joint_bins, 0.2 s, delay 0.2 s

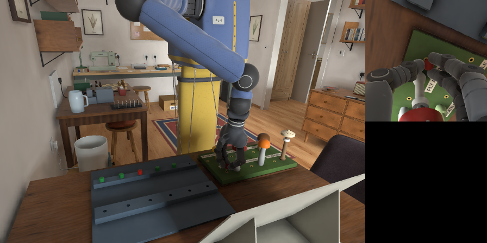R joints 84 40 -118 99 -62 -2 -51, 679 -259 820, -12 2 -99, -94 -32 11, 4, tips 0 -14 176, 15 12 178, -15 13 178. Torso joints 853. Base. Camera 1310 -721 1293, -86 35 -36, 37 93 3

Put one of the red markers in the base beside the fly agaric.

127 127 128 127 129 128 128 0 128 128 128 128 128 128 128 128 128 128 128 128 128
